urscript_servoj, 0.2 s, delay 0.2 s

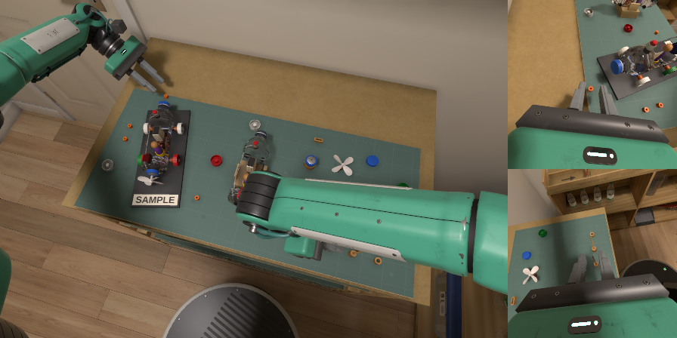R joints 106 -8 -121 104 -85 100 -6, 455 -14 140, 25 -66 -71, -94 -35 0, 24. L joints 68 66 -93 46 -33 88 62, 564 603 59, 7 -76 -64, -100 -9 0, 26. Torso joints 701. Base. Camera 306 61 700, 29 24 -93, 58 -82 -3
servoj([1.8461, -0.1318, -2.1080, 1.8069, -1.4886, 1.7421, -0.0980]) # right
rq_move(200) # right
servoj([1.1903, 1.1605, -1.6152, 0.8000, -0.5794, 1.5334, 1.0858]) # left
rq_move(194) # left
set_torso([0.701])
set_base([0.000, 0.000, 0.0000])

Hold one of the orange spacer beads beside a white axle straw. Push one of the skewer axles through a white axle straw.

servoj([1.7991, -0.1261, -2.1603, 1.7971, -1.5403, 1.7062, -0.0890]) # right
servoj([1.1364, 1.1347, -1.6103, 0.8033, -0.5622, 1.4831, 1.0619]) # left
set_base([0.000, 0.000, -0.0001])
